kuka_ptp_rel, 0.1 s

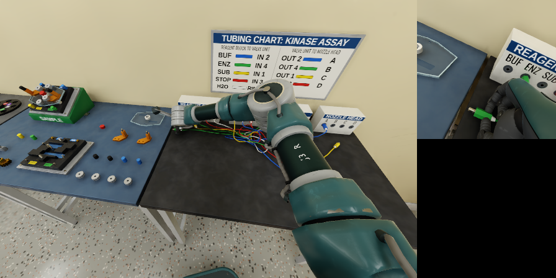R joints 94 13 -122 70 -120 47 -73, 713 14 -1, 11 25 -96, 93 -37 1, 1, tips 17 35 106, 18 57 107, 6 45 63, -10 43 56, -22 42 51. Torso joints 658. Base. Head -12 46. Camera 134 -18 530, 68 -14 -72, -20 -98 0

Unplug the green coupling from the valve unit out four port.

PTP_REL {A1 0.01, A2 0.04, A3 -0.06, A4 0.18, A5 -0.36, A6 0.04, A7 0.32}
GRIP(0.0)
SET_thumb({thumb_x 0.0, thumb_y -2.5, thumb_z 2.0})
SET_index({index_x -0.5, index_y 2.5, index_z 1.5})
SET_little({little_x 0.4, little_y 1.1, little_z -1.1})
